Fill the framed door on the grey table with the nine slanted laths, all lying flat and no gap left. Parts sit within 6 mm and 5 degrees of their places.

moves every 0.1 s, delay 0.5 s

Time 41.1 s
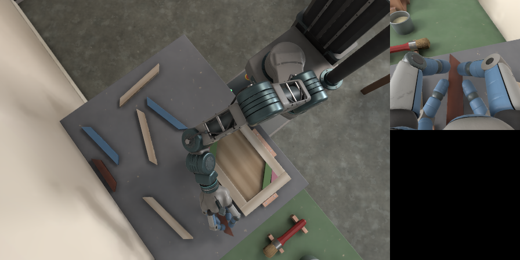C579 R527738216533555424419559508034t500477654i518500653m500529657r473500657e542666300

R508501551501512500500
R508501550501512500500
R508505550501512499500
R508509548501512499500
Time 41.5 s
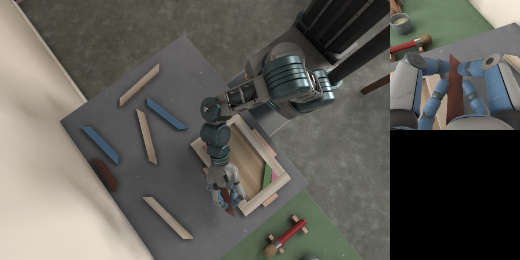C579 R529733235519556419422558522034t500477654i518500653m500529657r473500657e556655313

R506515542501510500500
R505521533501508500500
R503525520
R501525509501502499500e487512510
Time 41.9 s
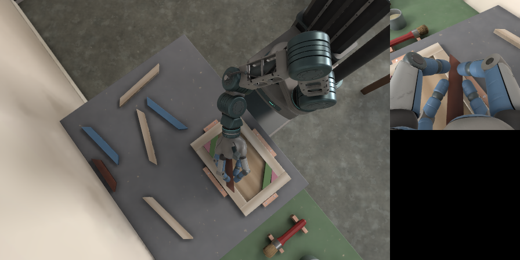C579 R532733257503556417427558537034t500477654i518500653m500529657r473500657e568648324

R500520503
R500513501
Rt500498501i504500501m500493497r506500497
R499500501501500502500t500492503i512500504m500501500r498500500
